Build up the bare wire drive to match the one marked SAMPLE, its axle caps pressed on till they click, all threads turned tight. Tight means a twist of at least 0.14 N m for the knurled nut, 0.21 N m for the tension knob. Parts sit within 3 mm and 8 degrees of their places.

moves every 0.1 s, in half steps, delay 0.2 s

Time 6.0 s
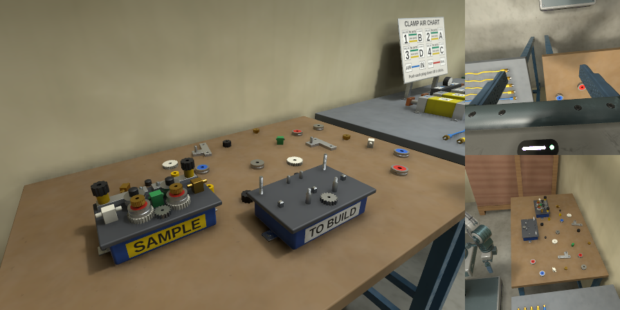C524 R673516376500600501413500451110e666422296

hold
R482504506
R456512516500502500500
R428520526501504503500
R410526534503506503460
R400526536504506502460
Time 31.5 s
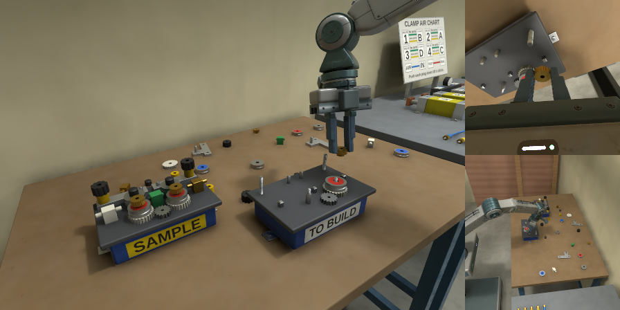C524 R552558374508596473596500527024e618465351

R485518468500472500500
R496514490
hold
hold
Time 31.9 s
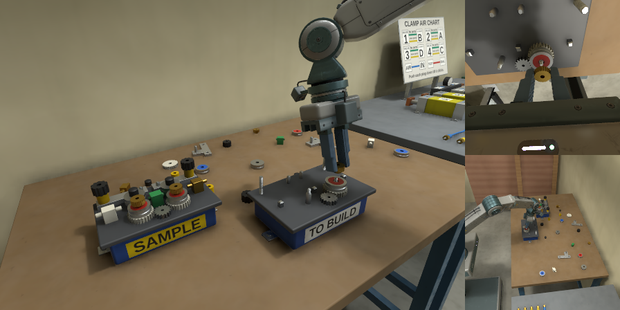C524 R548561365515596476586499550024e613466348

hold
R499508502
R499516502497500501500
R500520500
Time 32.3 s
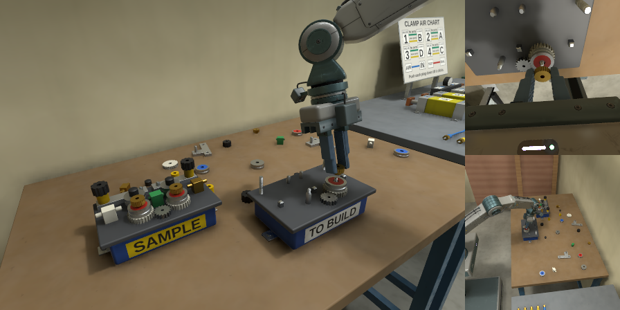C524 R548561365514596476587500550024e613466348

R502516501
R502510501
R500504500
hold
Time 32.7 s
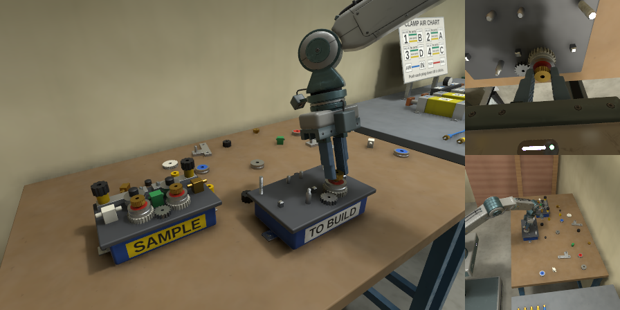C524 R548564365514596475587501550024e613468349

hold
R500504500500500500510
R500504500500500500506
hold
hold
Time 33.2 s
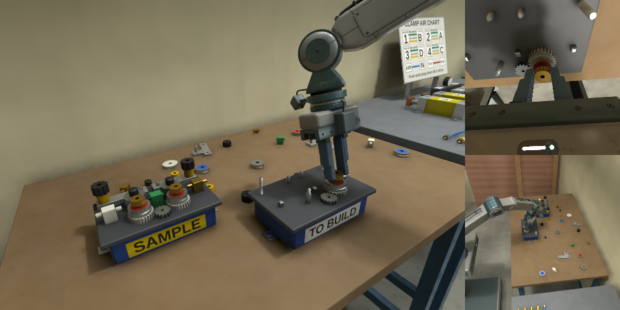C524 R548565365514596474587501550034e612469349

R502498501508480506500
R501498503520446515500
R499498502528420527500
R499500502527410533500
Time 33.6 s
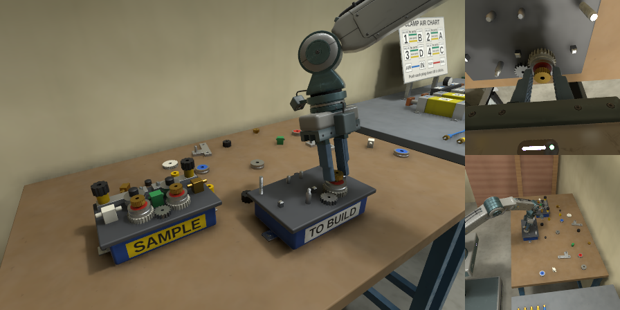C524 R548565365514597479582501558030e613466348

R499500502519428527500e547468507
R500498500509462515500
R498498499502490505470
R498500499
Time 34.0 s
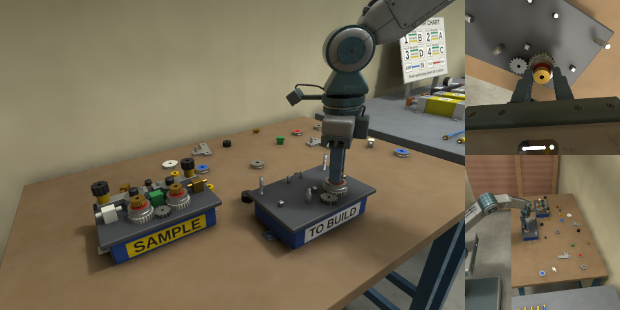C524 R548565365500600500540500592030e621459348

hold
hold
hold
hold
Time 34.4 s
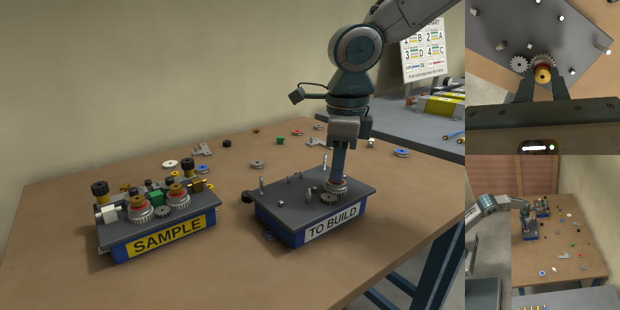C524 R548564365500600500539500592023e621459348

R500500500500550500500
R500500500500600500500
R500500500500626500500
R500500500500626500500
R500500500500626500500
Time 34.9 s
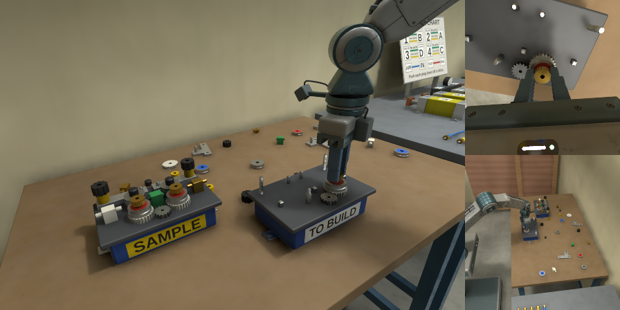C524 R548564365499600500581500558023e618456343

R500500500500626500500
R500502500500626500500
R500502500500628500500
R500502500500628500500
